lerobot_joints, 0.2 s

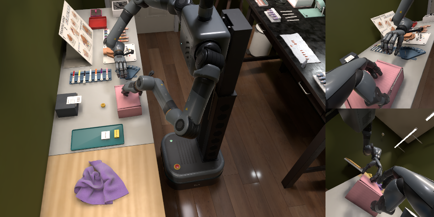R joints 67 63 -113 74 -155 -73 -140, 449 -181 94, 0 72 -70, 1 70 72, 48, tips 17 14 123, 27 80 125, 6 76 124, -16 80 121. L joints 27 48 -70 126 16 -50 63, 403 -30 95, -13 -27 -95, -86 51 -3, 54, tips 17 -10 124, 27 -79 124, 6 -82 124, -15 -78 121. Torso joints 781. Base. Camera 436 1072 1218, -12 -64 -76, -99 17 1
{"right_j1.pos": 67.2, "right_j2.pos": 63.0, "right_j3.pos": -113.5, "right_j4.pos": 73.5, "right_j5.pos": -155.1, "right_j6.pos": -73.3, "right_j7.pos": -139.7, "right_grip.pos": 49, "right_thumb_x.pos": 17.1, "right_thumb_y.pos": 13.9, "right_thumb_z.pos": 123.3, "right_index_x.pos": 26.5, "right_index_y.pos": 79.9, "right_index_z.pos": 125.0, "right_middle_x.pos": 5.6, "right_middle_y.pos": 75.8, "right_middle_z.pos": 124.0, "right_ring_x.pos": -15.5, "right_ring_y.pos": 79.7, "right_ring_z.pos": 120.9, "left_j1.pos": 26.9, "left_j2.pos": 48.2, "left_j3.pos": -70.3, "left_j4.pos": 126.1, "left_j5.pos": 16.4, "left_j6.pos": -49.9, "left_j7.pos": 63.1, "left_grip.pos": 56, "left_thumb_x.pos": 17.0, "left_thumb_y.pos": -10.2, "left_thumb_z.pos": 123.8, "left_index_x.pos": 26.5, "left_index_y.pos": -79.3, "left_index_z.pos": 124.5, "left_middle_x.pos": 5.6, "left_middle_y.pos": -81.8, "left_middle_z.pos": 124.4, "left_ring_x.pos": -15.4, "left_ring_y.pos": -78.4, "left_ring_z.pos": 120.9, "t1.pos": 780.7, "forward.pos": 0.0, "left.pos": 0.0, "turn_left.pos": 0.0}

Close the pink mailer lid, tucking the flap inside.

{"right_j1.pos": 67.4, "right_j2.pos": 63.3, "right_j3.pos": -113.5, "right_j4.pos": 73.4, "right_j5.pos": -155.2, "right_j6.pos": -73.7, "right_j7.pos": -139.3, "right_grip.pos": 52, "right_thumb_x.pos": 16.9, "right_thumb_y.pos": 13.7, "right_thumb_z.pos": 124.1, "right_index_x.pos": 26.6, "right_index_y.pos": 79.7, "right_index_z.pos": 125.0, "right_middle_x.pos": 5.6, "right_middle_y.pos": 79.2, "right_middle_z.pos": 124.5, "right_ring_x.pos": -15.8, "right_ring_y.pos": 79.9, "right_ring_z.pos": 120.9, "left_j1.pos": 27.4, "left_j2.pos": 48.0, "left_j3.pos": -70.4, "left_j4.pos": 125.5, "left_j5.pos": 18.2, "left_j6.pos": -49.8, "left_j7.pos": 62.8, "left_grip.pos": 62, "left_thumb_x.pos": 17.0, "left_thumb_y.pos": -8.2, "left_thumb_z.pos": 123.8, "left_index_x.pos": 27.5, "left_index_y.pos": -84.4, "left_index_z.pos": 124.4, "left_middle_x.pos": 5.6, "left_middle_y.pos": -85.1, "left_middle_z.pos": 124.3, "left_ring_x.pos": -16.4, "left_ring_y.pos": -86.2, "left_ring_z.pos": 120.9, "t1.pos": 780.6, "forward.pos": 0.0, "left.pos": 0.0, "turn_left.pos": 0.0}
